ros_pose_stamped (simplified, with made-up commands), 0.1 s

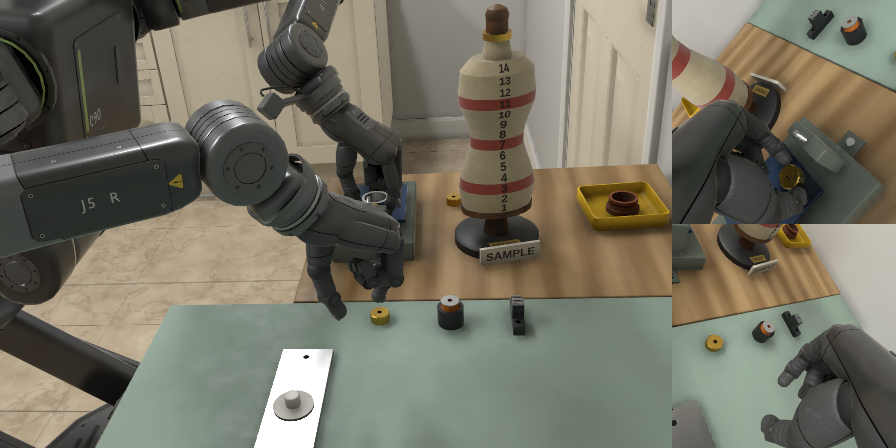R 473 -325 103, 0 0 -100, 82 57 0, 17, tips 15 24 124, 15 70 126, 7 43 74, -10 41 66, -22 39 60. L 466 -45 59, -1 0 -100, -95 31 1, 13, tips 16 -27 124, 15 -67 126, 7 -44 70, -9 -40 62, -21 -41 55. Base. Camera 559 -919 518, -15 86 -48, 99 11 -10
right_pose: {position: {x: 0.4730, y: -0.3247, z: 0.1028}, orientation: {x: -0.461, y: -0.887, z: -0.001, w: 0.002}}
right_gripper: {position: 0.0172}
right_thumb: {thumb_x: 0.0148, thumb_y: 0.0242, thumb_z: 0.1244}
right_index: {index_x: 0.0149, index_y: 0.0695, index_z: 0.1256}
right_middle: {middle_x: 0.0065, middle_y: 0.0433, middle_z: 0.0736}
right_ring: {ring_x: -0.0097, ring_y: 0.0407, ring_z: 0.0656}
right_little: {little_x: -0.0215, little_y: 0.0393, little_z: 0.0596}
left_pose: {position: {x: 0.4655, y: -0.0452, z: 0.0585}, orientation: {x: 0.588, y: -0.809, z: -0.003, w: 0.004}}
left_gripper: {position: 0.0130}
left_thumb: {thumb_x: 0.0159, thumb_y: -0.0273, thumb_z: 0.1243}
left_index: {index_x: 0.0152, index_y: -0.0667, index_z: 0.1257}
left_middle: {middle_x: 0.0068, middle_y: -0.0439, middle_z: 0.0702}
left_ring: {ring_x: -0.0094, ring_y: -0.0399, ring_z: 0.0615}
left_little: {little_x: -0.0213, little_y: -0.0405, little_z: 0.0553}
base: {forward: 0.0000, left: 0.0000, turn_left: 0.000}

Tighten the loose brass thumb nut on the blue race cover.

right_pose: {position: {x: 0.4731, y: -0.3247, z: 0.1028}, orientation: {x: -0.461, y: -0.887, z: -0.001, w: 0.002}}
right_thumb: {thumb_x: 0.0150, thumb_y: 0.0243, thumb_z: 0.1245}
right_index: {index_x: 0.0147, index_y: 0.0694, index_z: 0.1256}
right_middle: {middle_x: 0.0065, middle_y: 0.0434, middle_z: 0.0739}
right_ring: {ring_x: -0.0097, ring_y: 0.0407, ring_z: 0.0653}
right_little: {little_x: -0.0214, little_y: 0.0394, little_z: 0.0596}
left_pose: {position: {x: 0.4668, y: -0.0449, z: 0.0594}, orientation: {x: 0.791, y: -0.611, z: -0.003, w: 0.000}}
left_gripper: {position: 0.0134}
left_thumb: {thumb_x: 0.0153, thumb_y: -0.0267, thumb_z: 0.1243}
left_index: {index_x: 0.0151, index_y: -0.0665, index_z: 0.1257}
left_middle: {middle_x: 0.0068, middle_y: -0.0440, middle_z: 0.0713}
left_ring: {ring_x: -0.0098, ring_y: -0.0399, ring_z: 0.0635}
left_little: {little_x: -0.0212, little_y: -0.0395, little_z: 0.0570}
